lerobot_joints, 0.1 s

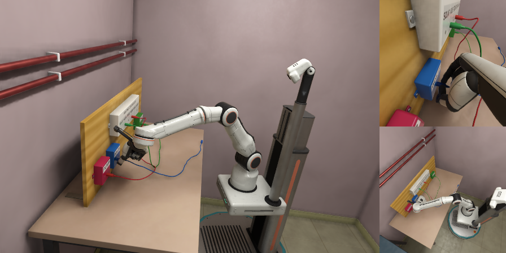R joints -22 33 72 -76 98 116, 752 71 91, 48 -12 -87, -25 -97 -1, 0, tips 24 52 154, 26 79 156, 9 64 89, -14 61 80, -31 59 73. Torso joints 310. Base. Camera 655 1225 757, -18 -91 -37, -98 15 12
{"j1.pos": -21.8, "j2.pos": 32.6, "j3.pos": 72.2, "j4.pos": -76.0, "j5.pos": 98.3, "j6.pos": 116.3, "grip.pos": 0, "thumb_x.pos": 24.5, "thumb_y.pos": 52.1, "thumb_z.pos": 154.1, "index_x.pos": 26.0, "index_y.pos": 78.9, "index_z.pos": 156.3, "middle_x.pos": 9.1, "middle_y.pos": 63.7, "middle_z.pos": 89.4, "ring_x.pos": -14.2, "ring_y.pos": 61.2, "ring_z.pos": 79.8, "little_x.pos": -31.0, "little_y.pos": 59.1, "little_z.pos": 72.7, "t1.pos": 310.4, "forward.pos": 0.0, "left.pos": 0.0, "turn_left.pos": 0.0}

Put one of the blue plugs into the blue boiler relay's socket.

{"j1.pos": -21.4, "j2.pos": 33.7, "j3.pos": 70.6, "j4.pos": -76.0, "j5.pos": 98.2, "j6.pos": 115.7, "grip.pos": 0, "thumb_x.pos": 28.7, "thumb_y.pos": 75.6, "thumb_z.pos": 141.2, "index_x.pos": 31.2, "index_y.pos": 57.1, "index_z.pos": 142.5, "middle_x.pos": 9.0, "middle_y.pos": 63.7, "middle_z.pos": 89.3, "ring_x.pos": -14.5, "ring_y.pos": 60.8, "ring_z.pos": 79.4, "little_x.pos": -30.3, "little_y.pos": 59.1, "little_z.pos": 72.9, "t1.pos": 310.3, "forward.pos": -0.1, "left.pos": 0.0, "turn_left.pos": 0.0}
